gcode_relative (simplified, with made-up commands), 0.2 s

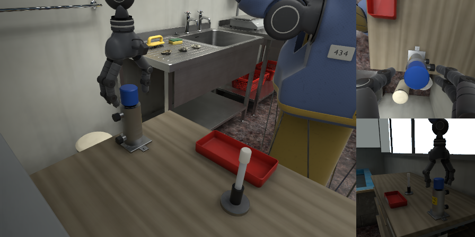R 499 -617 184, 0 1 -100, 95 -31 0, 98, tips 0 -61 177, 15 59 178, -15 59 178. Base. Camera 1025 -231 474, -79 -34 -51, -41 91 2

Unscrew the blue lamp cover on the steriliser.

G91 G1 X0.9 Y0.8 Z2.1 A0.0 B0.0 C0.0 S78.6
M100 (thumb) 0.0 11.3 0.0
M100 (index) 0.0 -12.4 0.0
M100 (middle) 0.0 -12.4 0.0
